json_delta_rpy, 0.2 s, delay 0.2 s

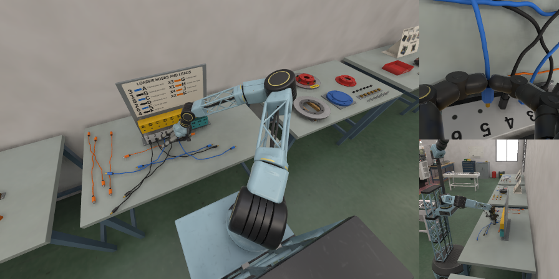R 704 92 65, 16 32 -93, -4 95 32, 1, tips 0 -15 158, 30 117 164, 0 10 161, -30 117 163. Base. Camera 9 171 915, 57 -25 -78, -41 -91 0

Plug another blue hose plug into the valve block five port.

{"arm": {"position": {"x": 1.0, "y": 0.0, "z": -1.0}, "grip": 0.00, "thumb": {"thumb_x": 0.0, "thumb_y": 2.0, "thumb_z": -0.5}, "middle": {"middle_x": 0.0, "middle_y": -2.2, "middle_z": -1.4}, "ring": {"ring_x": 0.0, "ring_y": -1.7, "ring_z": 1.7}}}
